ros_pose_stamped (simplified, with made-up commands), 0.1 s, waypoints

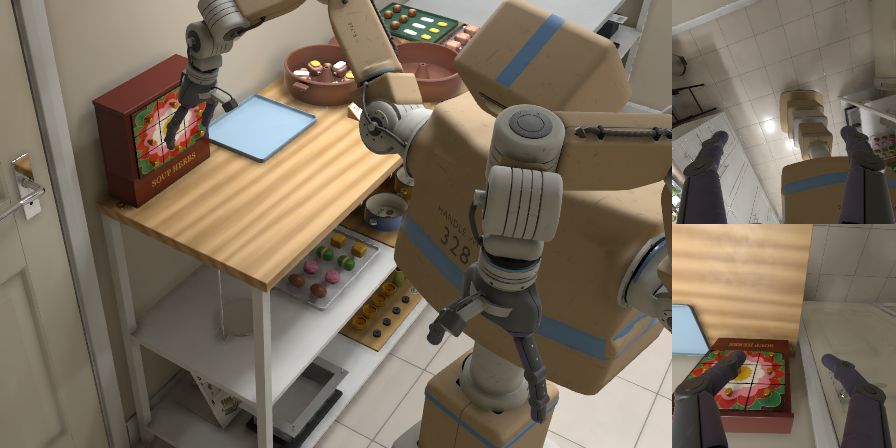R 159 -711 252, 8 -28 -96, 97 26 1, 88, tips 0 -53 146, 0 52 147. L 364 187 458, 0 0 -100, 0 -100 0, 126, tips 0 75 146, 0 -74 147. Base. Camera 927 516 1158, -55 -56 -62, -74 68 4
right_pose: {position: {x: 0.1588, y: -0.7110, z: 0.2522}, orientation: {x: 0.602, y: 0.784, z: -0.088, w: 0.120}}
right_gripper: {position: 0.0884}
right_thumb: {thumb_x: 0.0000, thumb_y: -0.0527, thumb_z: 0.1461}
right_index: {index_x: 0.0000, index_y: 0.0523, index_z: 0.1470}
left_pose: {position: {x: 0.3645, y: 0.1869, z: 0.4576}, orientation: {x: -1.000, y: 0.000, z: 0.001, w: 0.001}}
left_gripper: {position: 0.1261}
left_thumb: {thumb_x: 0.0000, thumb_y: 0.0745, thumb_z: 0.1460}
left_index: {index_x: 0.0000, index_y: -0.0741, index_z: 0.1465}
base: {forward: 0.0000, left: 0.0000, turn_left: 0.000}

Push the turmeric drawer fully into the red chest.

finished: true
